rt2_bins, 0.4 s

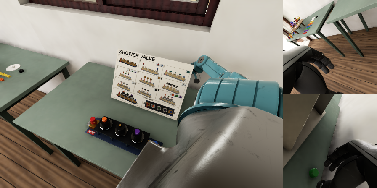R 272 -754 60, 6 -20 -98, 100 3 5, 34, tips 15 22 125, 24 71 126, 7 71 126. L 341 389 154, 0 0 -100, -90 44 0, 56, tips 15 -11 124, 24 -82 126, 6 -83 125. Base. Head -55 46. Camera 85 -66 626, 40 -57 -71, -82 -57 0

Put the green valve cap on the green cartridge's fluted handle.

0 128 128 126 128 128 128 165 128 128 128 128 128 128 128 128 128 128 128 128 128 128 128 107 128 128 128 128 128 128 128 128 128 128 128 128 128 128
